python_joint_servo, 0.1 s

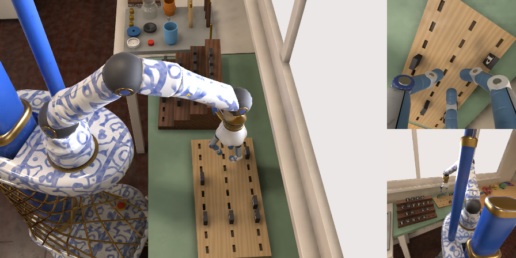R joints 1 37 28 95 -19 55 13, 519 161 128, -4 0 -100, 93 36 -3, 30, tips 0 -23 147, 20 12 146, -20 12 147. Torso joints 518. Base. Camera 638 -535 1218, -19 55 -81, 94 33 1
arm.servo_j([0.018, 0.653, 0.487, 1.652, -0.339, 0.958, 0.220])
arm.gripper.move(0.030)
arm.move_thumb(0.000, -0.023, 0.147)
arm.move_index(0.020, 0.012, 0.146)
arm.move_middle(-0.020, 0.012, 0.147)
torso.move(0.518)
base.move(0.000, 0.000, 0.000)

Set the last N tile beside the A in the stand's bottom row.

arm.servo_j([0.065, 0.741, 0.463, 1.503, -0.358, 1.000, 0.115])
arm.gripper.move(0.029)
arm.move_middle(-0.020, 0.011, 0.147)
